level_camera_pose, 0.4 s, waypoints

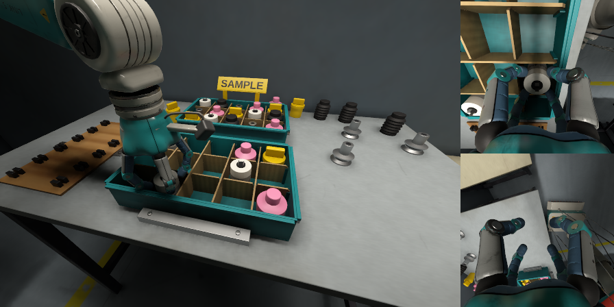R 465 84 17, 0 100 0, -96 0 -29, 56, tips 0 -34 123, 34 0 124, 0 34 123, -35 0 124. L -118 217 218, 1 100 0, 54 0 -84, 44, tips 0 29 123, 29 0 124, 0 -28 124, -29 0 124. Base. Head 29 37. Camera 283, 0 60 80, 100 0 0
R616521254500600500404500471056t500500500i500500500m500500500r500500500 L470554305501600500554500416044t500500500i500500500m500500500r500500500 B500500500 E500500

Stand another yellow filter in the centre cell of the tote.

Rm500501500 L470548306501600500555500417076t500518500i518500500m500482500r481500500
